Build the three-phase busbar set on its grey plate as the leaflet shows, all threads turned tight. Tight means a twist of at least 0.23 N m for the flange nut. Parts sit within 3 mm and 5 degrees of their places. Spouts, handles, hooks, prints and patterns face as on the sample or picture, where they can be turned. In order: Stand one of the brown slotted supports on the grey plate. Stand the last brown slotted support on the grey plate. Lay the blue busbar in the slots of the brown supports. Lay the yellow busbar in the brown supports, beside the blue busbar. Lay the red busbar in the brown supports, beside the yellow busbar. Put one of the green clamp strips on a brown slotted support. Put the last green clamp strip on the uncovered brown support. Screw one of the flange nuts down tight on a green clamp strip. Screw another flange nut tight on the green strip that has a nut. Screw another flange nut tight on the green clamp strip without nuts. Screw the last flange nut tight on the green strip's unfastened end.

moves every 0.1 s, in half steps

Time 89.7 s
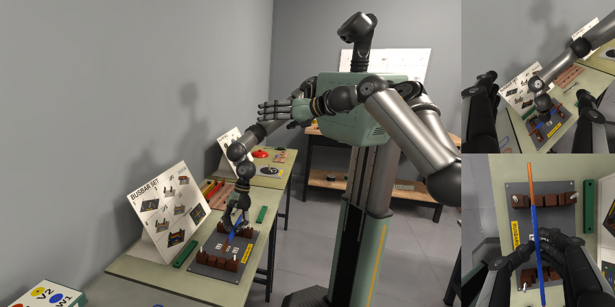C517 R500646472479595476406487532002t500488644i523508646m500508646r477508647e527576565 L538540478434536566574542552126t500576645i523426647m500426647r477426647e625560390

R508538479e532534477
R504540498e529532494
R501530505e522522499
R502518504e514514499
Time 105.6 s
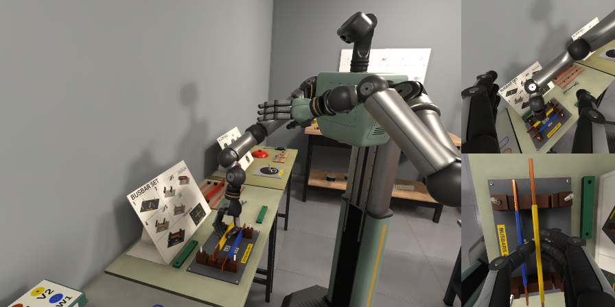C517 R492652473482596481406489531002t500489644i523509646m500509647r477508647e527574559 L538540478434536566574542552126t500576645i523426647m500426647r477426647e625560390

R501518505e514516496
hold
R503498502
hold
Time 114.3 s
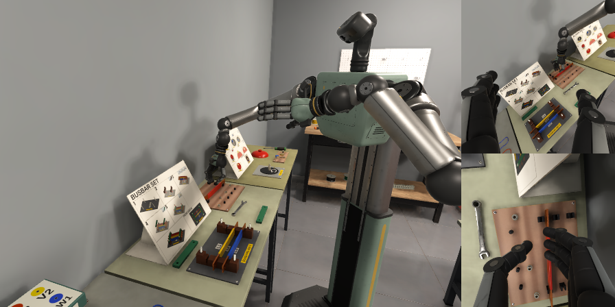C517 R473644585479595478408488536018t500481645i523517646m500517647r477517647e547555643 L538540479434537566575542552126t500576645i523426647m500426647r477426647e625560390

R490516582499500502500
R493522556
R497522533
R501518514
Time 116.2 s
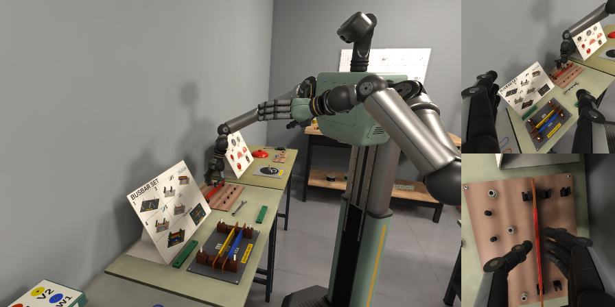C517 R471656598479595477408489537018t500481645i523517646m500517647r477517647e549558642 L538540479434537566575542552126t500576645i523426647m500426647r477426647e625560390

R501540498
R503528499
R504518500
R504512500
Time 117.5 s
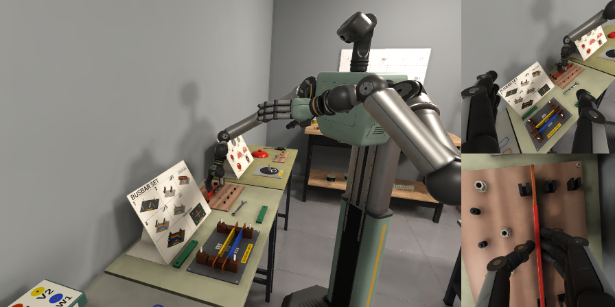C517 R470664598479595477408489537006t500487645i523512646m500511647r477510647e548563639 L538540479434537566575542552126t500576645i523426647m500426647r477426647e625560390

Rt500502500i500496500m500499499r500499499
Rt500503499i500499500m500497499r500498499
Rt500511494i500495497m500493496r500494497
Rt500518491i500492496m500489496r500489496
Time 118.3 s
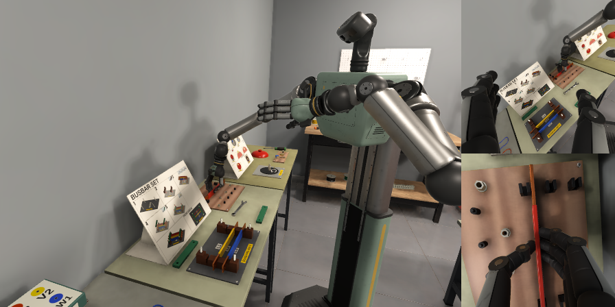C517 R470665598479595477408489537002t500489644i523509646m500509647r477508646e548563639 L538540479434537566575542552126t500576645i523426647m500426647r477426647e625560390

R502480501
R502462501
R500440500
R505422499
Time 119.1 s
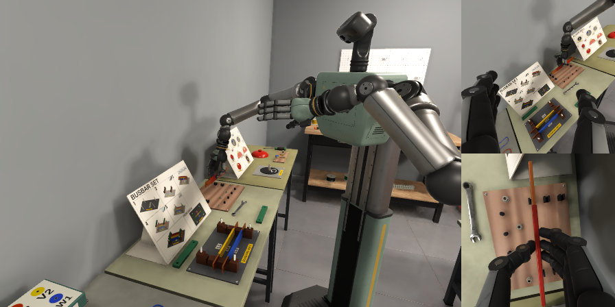C517 R475641598478595477408488537002t500489644i523509646m500509647r477508647e551548648 L538540479434537566575542552126t500576645i523426647m500426647r477426647e625560390

R542480483e510472515
R538490466500500500500
R528496440500498500500
R522496418
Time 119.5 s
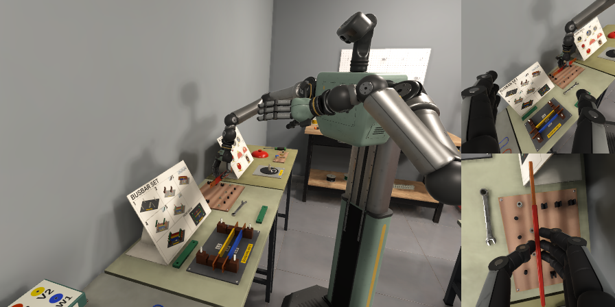C517 R482640589478595477408488538002t500489644i523509646m500509647r477508647e553545650 L538540479434537565575542552126t500576645i523426647m500426647r477426647e625560390

R516496401500498500500
R512496394
R509496392503498499500
R507496391
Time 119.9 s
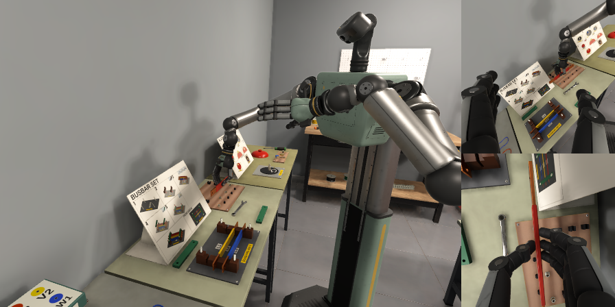C517 R484640566478595477408488536002t500489644i523509646m500509647r477508647e547558641 L537540479434537565575542552126t500576645i523426647m500426647r477426647e625560390

R505496392500498500500
R503496391
R504496394500498500500
R503496391
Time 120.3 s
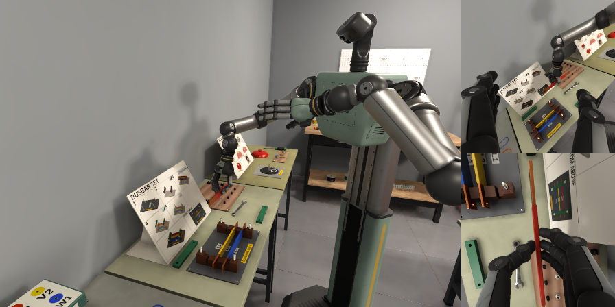C517 R484640543479595476407488536002t500489644i523509646m500509647r477508647e538569625 L538540479434537565575542552126t500576645i523426647m500426647r477426647e625560390

R503496395502498501500
R502496393
R502496393502498501500
R502496393500498500500
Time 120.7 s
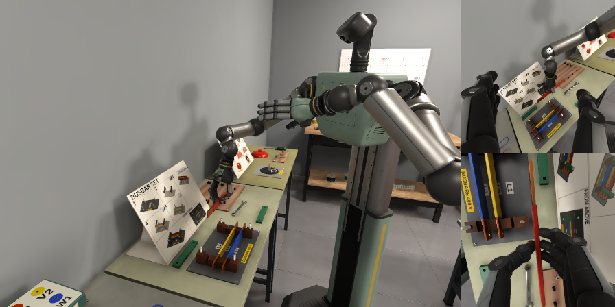C517 R483640519479595477407488534002t500489644i523509646m500509647r477508647e531575605 L538540479434537565575542552126t500576645i523426647m500426647r477426647e625560390

R503498395500498500500e473504406
R503500395500498500500
R503500395501498503500
R504504396
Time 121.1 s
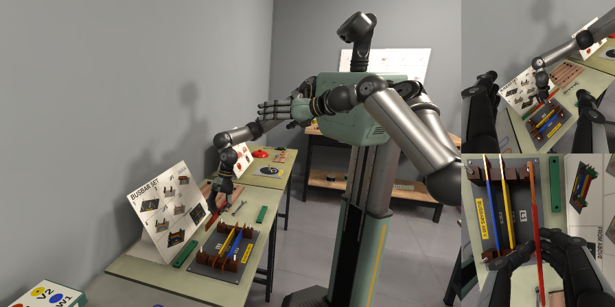C517 R483641496479595476406487533002t500489644i523509646m500509647r477508647e526576585 L538540478434537566574542552126t500576645i523426647m500426647r477426647e625560390

R501510402500498500500
R501516413500498500500
R503524435
R503530458
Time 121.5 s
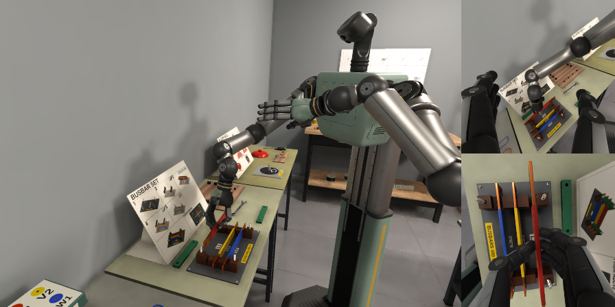C517 R483646478479595477406488532002t500489644i523509646m500509647r477508647e527576567 L538540478434536566574542552126t500576645i523426647m500426647r477426647e625560390

R501536482
R501536498
R501530505
R502516504
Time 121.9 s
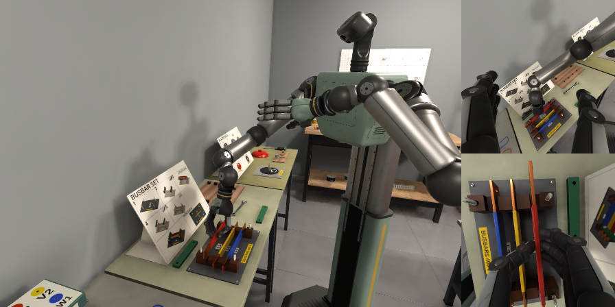C517 R483654477479595476406488532002t500489644i523509646m500509647r477508647e528577564 L538540478434537566575542552126t500576645i523426647m500426647r477426647e625560390

hold
hold
hold
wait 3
R502496504
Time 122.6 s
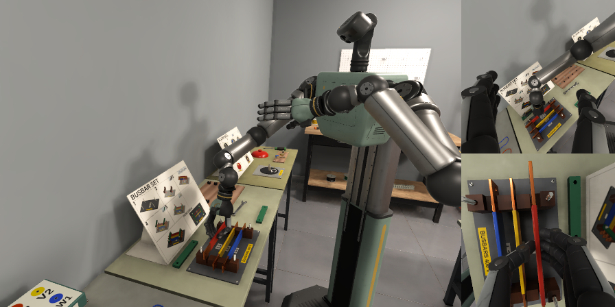C517 R483654477479595476406488532002t500489644i523509646m500509647r477508647e529578564 L538540478434536566575542552126t500576645i523426647m500426647r477426647e625560390

R501496505
R500496507
R501496505
hold
hold
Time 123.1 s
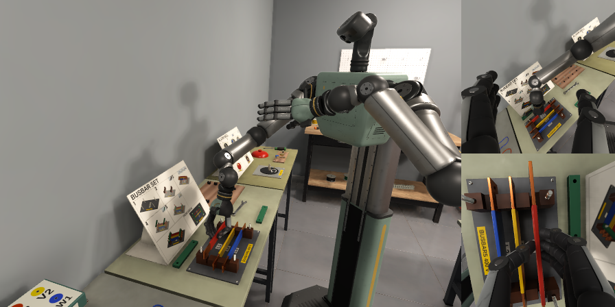C517 R483654477479595476406488532002t500489644i523509646m500509647r477508647e529578564 L538540478434536566575542552126t500576645i523426647m500426647r477426647e625560390

Rt500519491i500491497m500488495r500488495
hold
hold
hold
hold
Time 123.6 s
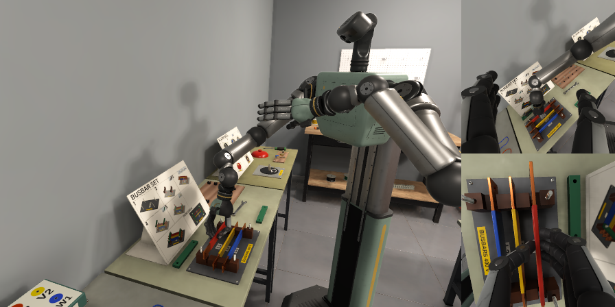C517 R483654477479595476406488532002t500489644i523509646m500509647r477508647e529578564 L538540478434536566575542552126t500576645i523426647m500426647r477426647e625560390

R503498502503500502500
R504500500506500501500
R505502499506502501500
R504502500504502500500
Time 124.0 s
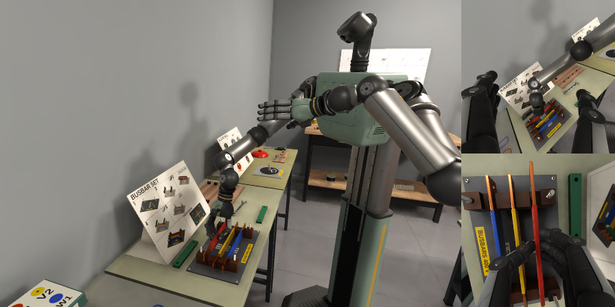C517 R484656477478595480407486532002t500489645i523509646m500509647r477508647e529578562 L538540478434536566575542552126t500576645i523426647m500426647r477426647e625560390

hold
R502496501502500501500
R502496501
hold
hold
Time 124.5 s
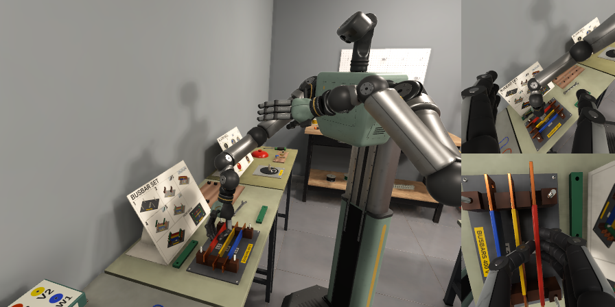C517 R484656476478596480407485532002t500489645i523509646m500509647r477508647e529578561 L538540478434536566575542552126t500576645i523426647m500426647r477426647e625560390

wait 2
R502496504
R501500505501500498500
R501504505
R502504504
R502504504
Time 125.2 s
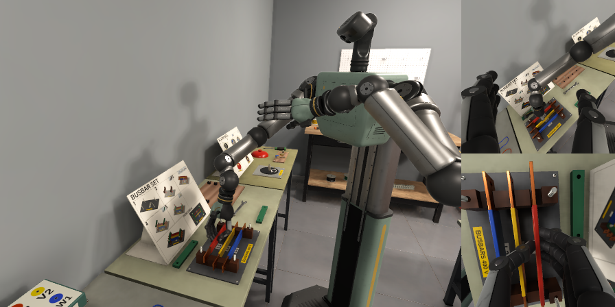C517 R484657477479596481406486532002t500489645i523509646m500509647r477508647e529578560 L538540478434536566575542552126t500576645i523426647m500426647r477426647e625560390

R502504504
R502504504
R503504502
R502502501
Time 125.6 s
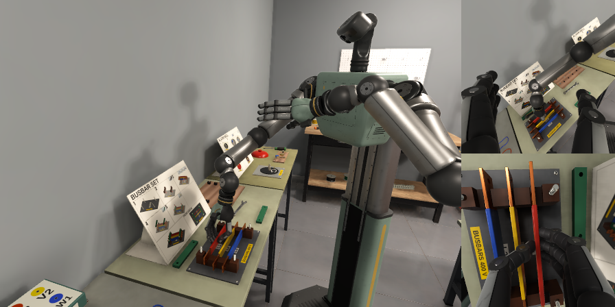C517 R484659477479596481406486532002t500489645i523509646m500509647r477508647e530578560 L538540478434536566575542552126t500576645i523426647m500426647r477426647e625560390

hold
hold
hold
R502502504
R501508505e497496494
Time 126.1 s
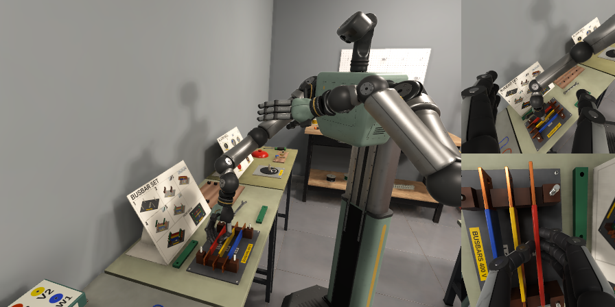C517 R484660477479596481406486532002t500489645i523509646m500509647r477508647e530578560 L538540478434536566575542552126t500576645i523426647m500426647r477426647e625560390

R502510504e499496495
R501504503e500496493
hold
hold
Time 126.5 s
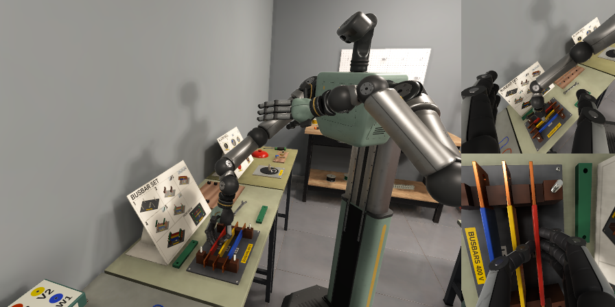C517 R484662477479596481406486532002t500489645i523509646m500509647r477508647e530578560 L538540478434536566575542552126t500576645i523426647m500426647r477426647e625560390

hold
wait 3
R502498501
hold
hold
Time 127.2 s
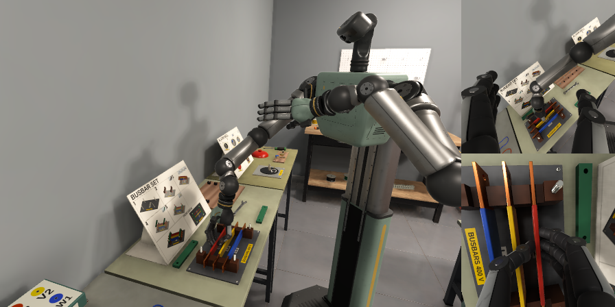C517 R484662477479596481406486532002t500489645i523509646m500509647r477508647e530578559 L538540478434536566575542552126t500576645i523426647m500426647r477426647e625560390

R501498503t500510495i500496498m500494497r500494497
R500498504t500499500i500499500m500499500r500499500
Ri500501500m500501500r500501500
hold
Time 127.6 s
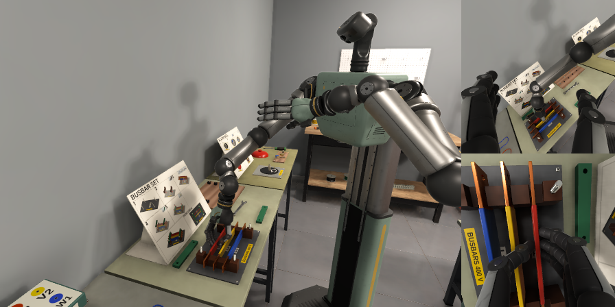C517 R483662477479596481406486532005t500487645i523510646m500510647r477509647e530578559 L538540478434536566574542552126t500576645i523426647m500426647r477426647e625560390

Rt500500499i500501500m500501500r500501500
Rt500499500i500501500m500501500r500501500
Rt500497500i500504500m500504500r500504500
Rt500496500i500503500
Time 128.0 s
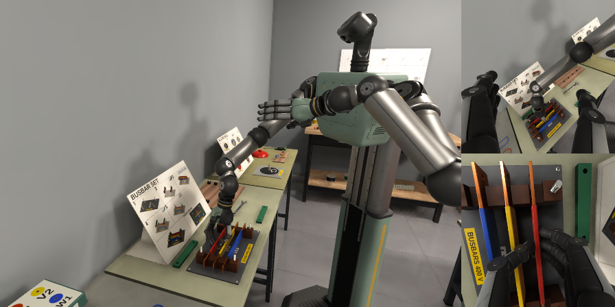C517 R483662477479596481406486532008t500486645i523513646m500512647r477511647e530578559 L538540478434536566574542552126t500576645i523426647m500426647r477426647e625560390

Ri500502500m500503500r500503500
Rt500496500
hold
R503484502
R503464502
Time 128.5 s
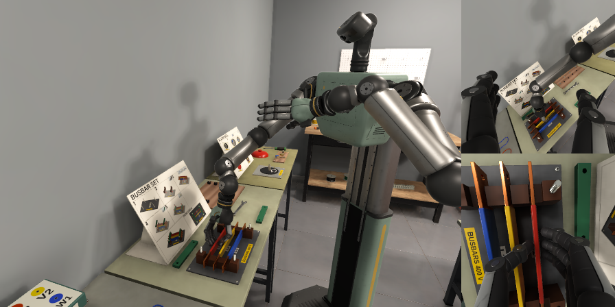C517 R483661477479596481406486532013t500483644i523514646m500514647r477513647e530578559 L538540478434536566575542552126t500576645i523426647m500426647r477426647e625560390

R501444503t500499501m500501500r500501500
R501432503500498500500t500501500i500501500r500502499
R507438511502488501500t500498500i500505500m500505499r500505499
R518452524506474501500t500494500i500508500m500508499r500508499
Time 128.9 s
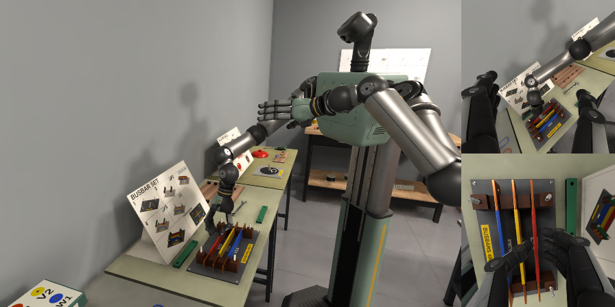C517 R484649478479596480405485528015t500482645i523515646m500515647r477515646e527576562 L538540478434536566574542552126t500576645i523426647m500426647r477426647e625560390

R526466538511458504500t500490500i500511500m500511499r500511500
R535476548513444505500t500490500i500510500m500510500r500510500
R540486555516434505500e480478544
R542490559518430506500e466456547
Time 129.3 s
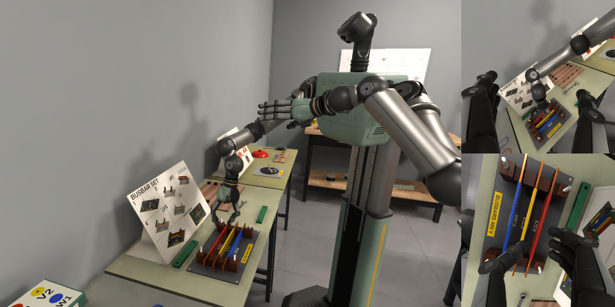C517 R491644487482597482403480489035t500473645i523526646m500526646r477526646e524573570 L538540478434536566575542552126t500576645i523426647m500426647r477426647e625560390

R543492562518426506500e459436550
R543496562516426505500e460426546
R543498562514426504500e466428543
R545500563513426501500e481452542
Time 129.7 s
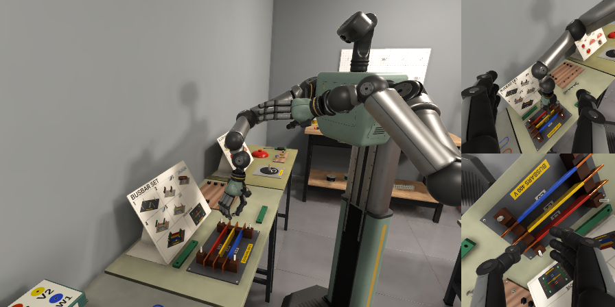C517 R501643500485598486425480437038t500471645i523527646m500527646r477527646e516559581 L538540478434536566575542552126t500576645i523426647m500426647r477426647e625560390

R546498561513424501500e492474542
R546498561512426503500e498484540
R544498560511426502500e499484541
R544498560510426499500e500484539
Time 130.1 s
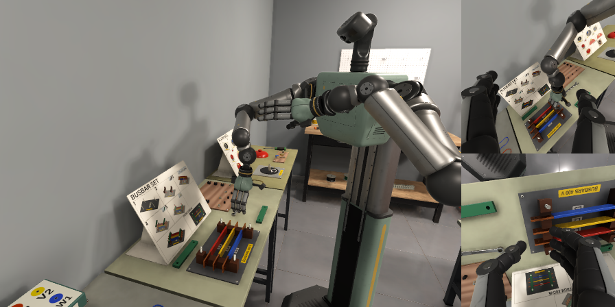C517 R510643513490599489471487405038t500471645i523527646m500527646r477527646e515554591 L538540478434536566575542552126t500576645i523426647m500426647r477426647e625560390

R546500561510424499500
R544498560509424501500
R544498560507424500500
R546498561507426500500
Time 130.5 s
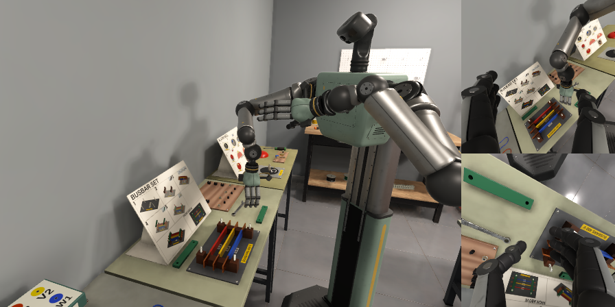C517 R520643526495600492527494404038t500471645i523527646m500527646r477527646e516551601 L538540478434536566575542552126t500576645i523426647m500426647r477426647e625560390

R546500561505426499500
R545502558506424497500
R545510558505424496500e509486533
R544518555504428498500e510490531
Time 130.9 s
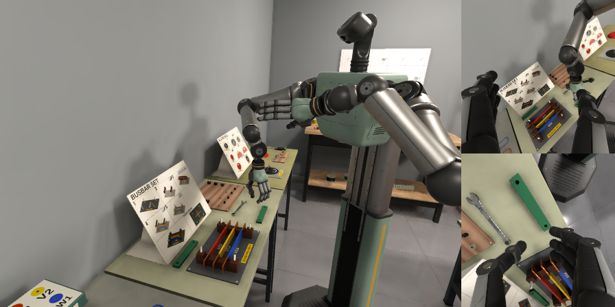C517 R530644539500600496574497433038t500471645i523527646m500527646r477527646e519549609 L538540479434536566575542552126t500576645i523426647m500426647r477426647e625560390

R538530550502438497500e515506530
R533546542502446497500
R522552529501462498500
R513548517501480498500e515530506
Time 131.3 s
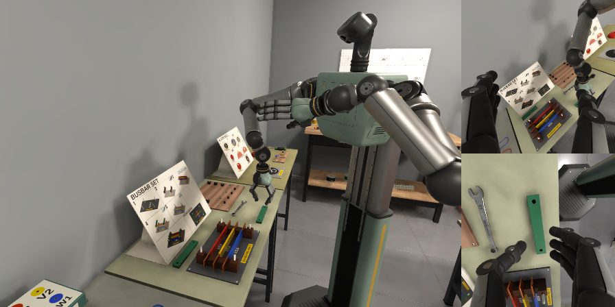C517 R536653547503600498594497467038t500471645i523527646m500527646r477527646e522552614 L538540479434537566575542552126t500576645i523426647m500426647r477426647e625560390

R507538508500492500500
R503524502
R503512499
R502504501
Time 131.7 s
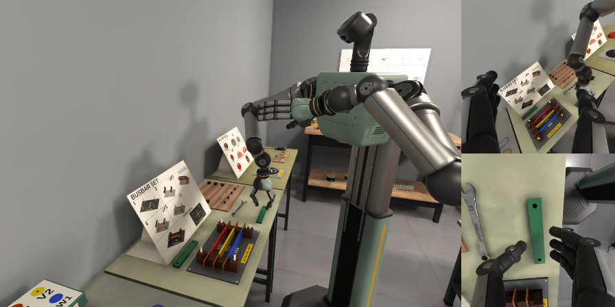C517 R537660548503600498595497470038t500471645i523527646m500527646r477527646e524556615 L538540479434537566575542552126t500576645i523426647m500426647r477426647e625560390

hold
hold
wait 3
R501500498
hold
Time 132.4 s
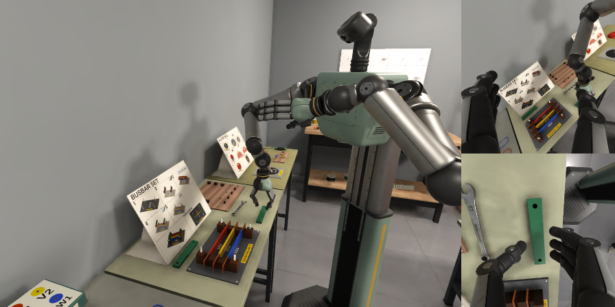C517 R537660548503600498595497470038t500471645i523527646m500527646r477527646e524556615 L538540479434537566575542552126t500576645i523426647m500426647r477426647e625560390

hold
R502502501
R501518498
R500536496501498498500
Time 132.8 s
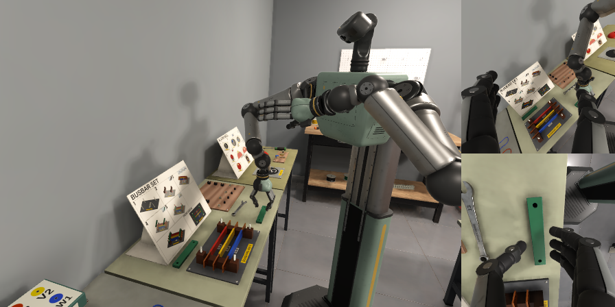C517 R537662548503600498595497470038t500471645i523527646m500527646r477527646e524557614 L538540479434537566575542552126t500576645i523426647m500426647r477426647e625560390

R502542497
R503538499
R502526501
R502516501
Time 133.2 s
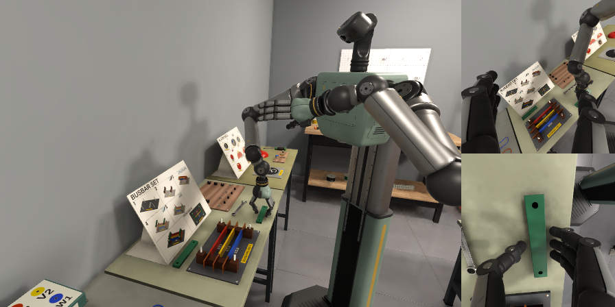C517 R536670547504600499596496471038t500471645i523527646m500527646r477527646e525561612 L538540478434537566575542552126t500576645i523426647m500426647r477426647e625560390

hold
R503504502
Rt500502500i500497500m500497500r500497500
Rt500504500i500495500m500495500r500496500
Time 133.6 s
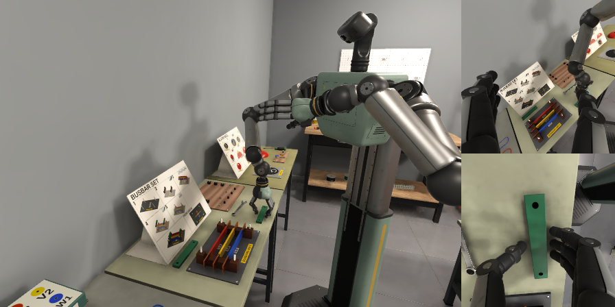C517 R536670547503600499596497471037t500472644i523527646m500527646r477527646e525561612 L538540478434536566574542552126t500576645i523426647m500426647r477426647e625560390

Rr500496500
Rt500503501i500495500m500495500r500496500
Rt500503500i500495500m500495500r500496500
Rt500504500i500495500r500496500
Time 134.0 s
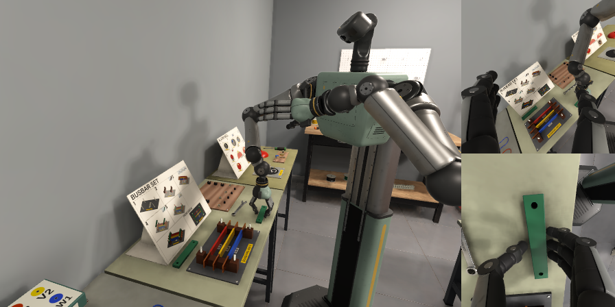C517 R536670547503600499596497471030t500473645i523521646m500521646r477522646e525561612 L538540479434537566575542552126t500576645i523426647m500426647r477426647e625560390

Rt500504500i500495500m500495500r500496500
Ri500495500m500495500r500496500
Rt500504500i500495500m500495500r500496500
Rt500499500i500499500m500501500r500496500
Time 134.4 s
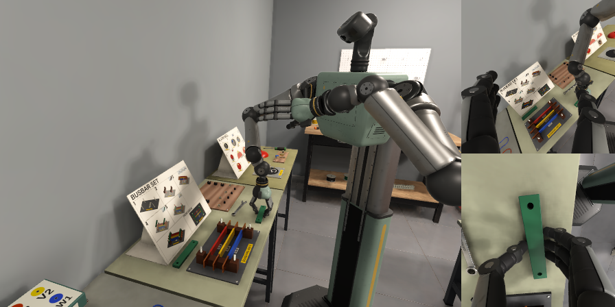C517 R536670547503600499596497471025t500474645i523516647m500517647r477518646e525561612 L538540478434536566574542552126t500576645i523426647m500426647r477426647e625560390

Rt500501500m500499500r500501500
Rt500507498i500497498m500497498r500498499
Rt500513496i500493497m500493497r500495498
Rt500517495i500491497m500491497r500492497
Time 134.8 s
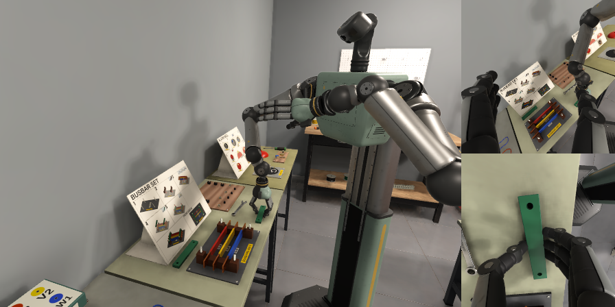C517 R536670547503600499596497471024t500475644i523515646m500516646r477517646e525561612 L538540478434537566575542552126t500576645i523426647m500426647r477426647e625560390

Ri500493498
hold
Ri500493498
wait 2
R504486500
R504466500
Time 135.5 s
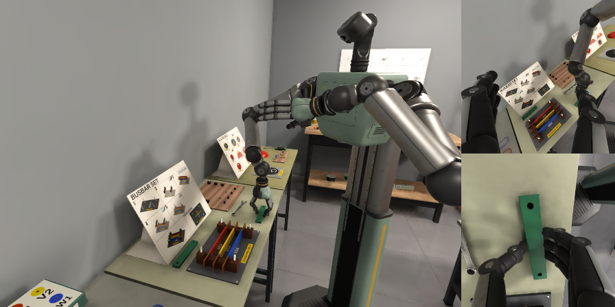C517 R537670547503600499596496471023t500475644i523515646m500516646r477517646e525561612 L538540478434537566575542552126t500576645i523426647m500426647r477426647e625560390

R499442497500502500500
R498424496500506500500
R488418484500518500500e479458492
R479422469503532499500e474464478
